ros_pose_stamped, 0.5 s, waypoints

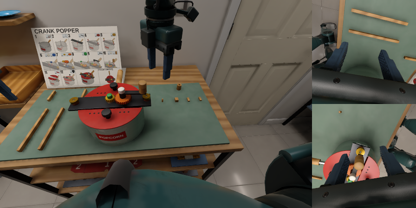R 440 -105 1096, 0 0 -100, -92 -39 0, 60. L 456 352 1034, 0 -1 -100, 99 -15 0, 60. Base. Head -13 46. Camera 108 -18 1301, 68 -16 -72, -23 -97 0
right_pose: {position: {x: 0.4400, y: -0.1053, z: 1.0962}, orientation: {x: -0.833, y: 0.553, z: -0.001, w: 0.001}}
right_gripper: {position: 0.0600}
left_pose: {position: {x: 0.4559, y: 0.3517, z: 1.0342}, orientation: {x: 0.759, y: 0.651, z: -0.001, w: 0.004}}
left_gripper: {position: 0.0604}
base: {forward: 0.0000, left: 0.0000, turn_left: 0.000}
head: {pan: -0.230, tilt: 0.799}

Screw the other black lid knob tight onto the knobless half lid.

right_pose: {position: {x: 0.3829, y: -0.2039, z: 1.0557}, orientation: {x: -0.833, y: 0.553, z: 0.000, w: 0.001}}
left_pose: {position: {x: 0.4555, y: 0.3513, z: 1.0338}, orientation: {x: 0.759, y: 0.651, z: -0.001, w: 0.010}}
base: {forward: 0.0000, left: -0.0001, turn_left: 0.000}
